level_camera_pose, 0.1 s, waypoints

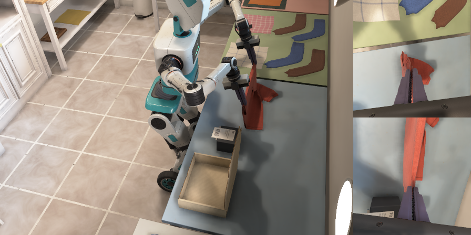R 269 1280 1417, 33 94 -10, 90 -34 -27, 3. L 379 1280 1776, 32 94 -10, 90 -34 -28, 5. Base. Camera 1452, -5 69 72, 100 7 0
R567820604533594490590466473003 L595820694532594490590466472005 B500500500

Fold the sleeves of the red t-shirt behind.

R556831608529595491591470472000 L584831697528596491591470472007
